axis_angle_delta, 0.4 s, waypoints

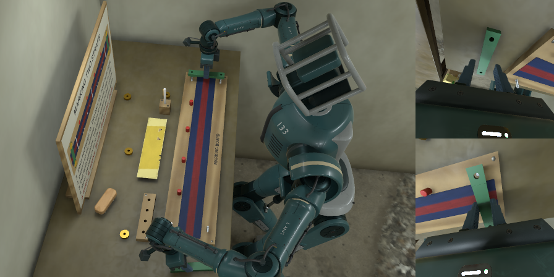R 334 -438 870, 0 0 -100, -8 -100 0, 25. L 388 354 853, -38 -3 -92, 7 -100 0, 40. Base. Camera 398 1006 2262, -4 -62 -78, -100 0 5

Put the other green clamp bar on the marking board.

right position: 0.0 0.0 -0.6; gripper: 0.1
left position: -0.9 -0.2 -2.4; rotation: 0.16 -0.97 0.17 0.1
base: 0.0 0.0 0.0
